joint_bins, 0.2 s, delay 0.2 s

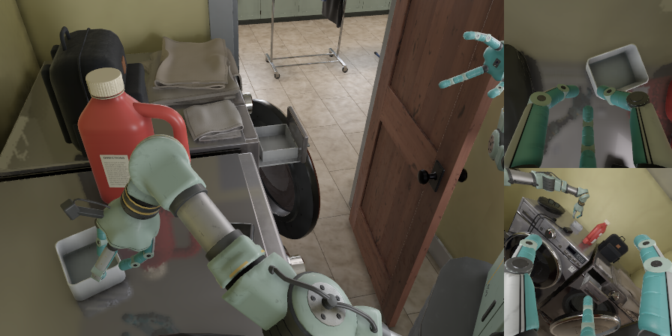R joints 50 70 32 104 -86 109 -140, 280 -388 1543, 55 83 -7, 82 -53 21, 142, tips 0 -82 147, 71 41 147, -71 41 147. L joints 120 28 -100 40 -135 114 -43, 657 399 1410, 39 29 -87, 91 -27 31, 33, tips 0 24 147, 21 -12 147, -21 -12 146. Torso joints 505. Camera 220 620 1963, 43 -64 -63, -83 -55 0

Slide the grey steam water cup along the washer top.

128 128 128 128 128 128 128 255 128 128 128 128 128 128 128 128 128 121 129 131 126 129 120 131 42 128 128 128 128 128 128 128 128 129 128
